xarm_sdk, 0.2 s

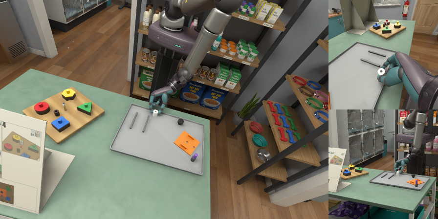R 456 129 29, 61 21 -77, 32 -95 0, 10, tips 15 30 125, 15 66 126, 6 44 74, -10 40 66, -22 39 59. Base. Camera 997 253 633, -69 -11 -72, -36 91 21
arm.set_servo_cartesian([455.7, 129.0, 29.3, -179.7, -39.9, 18.2])
arm.set_gripper_position(91)
arm.move_thumb(15.2, 29.7, 124.7)
arm.move_index(15.4, 65.9, 125.7)
arm.move_middle(6.1, 44.1, 73.9)
arm.move_ring(-9.8, 40.0, 66.0)
arm.move_little(-21.6, 39.3, 59.3)
base.move(0.0, 0.0, 0.0)

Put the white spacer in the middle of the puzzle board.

arm.set_servo_cartesian([456.2, 129.0, 29.4, -179.7, -39.9, 18.2])
arm.set_gripper_position(0)
arm.move_thumb(16.2, 37.7, 121.7)
arm.move_index(16.4, 57.9, 122.7)
arm.move_middle(6.1, 43.1, 70.9)
arm.move_ring(-9.8, 40.0, 63.0)
arm.move_little(-20.6, 39.3, 57.3)
base.move(0.0, 0.1, 0.0)
